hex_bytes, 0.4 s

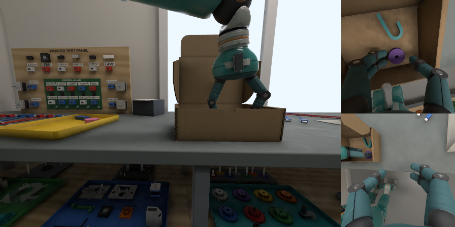R 365 -96 227, -18 92 34, 98 18 3, 53, tips 0 -36 146, 12 35 147, -12 34 146. L 154 50 302, 15 99 7, 96 -13 -24, 48, tips 0 33 145, 12 -31 146, -12 -32 146. Base. Head 2 8. Camera 897, 0 14 99, 100 0 0

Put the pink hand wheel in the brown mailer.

80080080080080080093C8008008008008008008008008008588684D98008008009F0800800800800800800800800800800800800800800
